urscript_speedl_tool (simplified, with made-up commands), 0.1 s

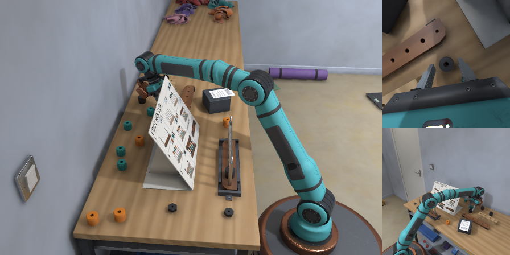R -127 923 1492, 37 91 -17, -41 0 -91, 56. Base. Camera 1824, 0 58 81, 100 0 0

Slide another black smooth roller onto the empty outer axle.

speedl(in_tool([-0.007, 0.002, 0.014, 0.00, 0.00, 0.00]), a=5)
rq_move(125)
set_base([0.000, 0.000, 0.00])
